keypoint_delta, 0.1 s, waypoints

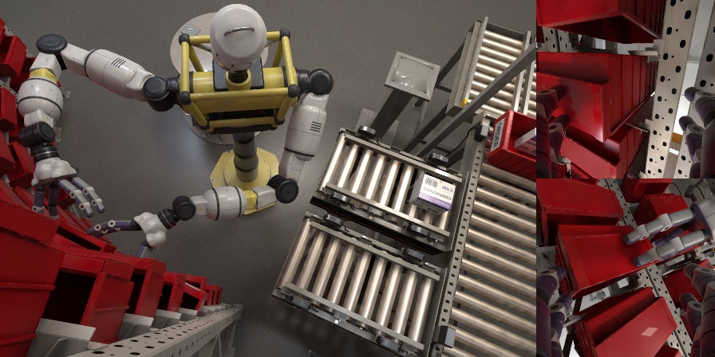R -727 1200 295, 34 40 -85, 91 -38 18, 202, tips 30 -117 235, 29 117 235, -29 117 235, -29 -116 235. L -589 1275 160, -81 1 -59, 59 2 -81, 202, tips 29 116 234, 29 -118 234, -29 -119 234, -29 116 235. Camera 2365, 3 93 36, 100 -3 0

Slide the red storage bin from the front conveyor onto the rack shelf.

R528490535506499498503497506t500501500i500500500m500500500r500500500 L487499477515499497498500484t500499501i500502501m500503501r500499500
